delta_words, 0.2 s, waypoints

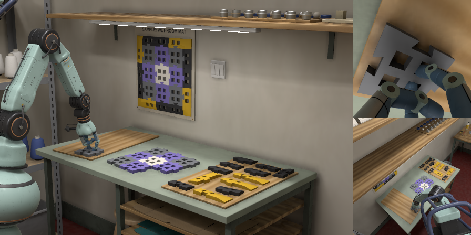R -416 722 2402, 12 98 17, 59 -21 78, 22, tips 0 28 103, 13 6 148, -13 6 148. Base. Camera 749, 0 23 97, 100 0 0

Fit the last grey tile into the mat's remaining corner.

R down 1 close 17t500500499i485494494m511496495 B500500500
